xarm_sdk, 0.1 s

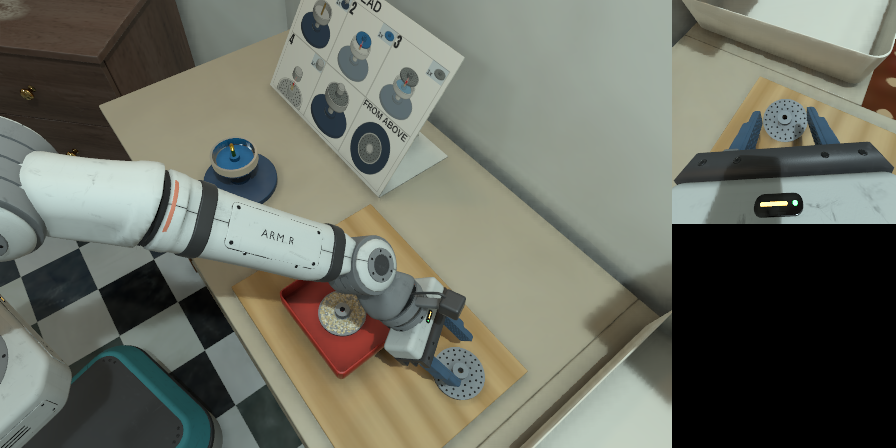R 540 -596 76, 18 -69 -70, -97 -25 0, 60. Camera 279 -572 709, 44 33 -83, 61 -79 1
arm.set_servo_cartesian([540.2, -596.0, 75.8, 179.8, -45.4, -75.4])
arm.set_gripper_position(462)

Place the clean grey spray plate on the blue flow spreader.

arm.set_servo_cartesian([543.1, -602.5, 59.6, 179.8, -45.4, -75.4])
arm.set_gripper_position(308)
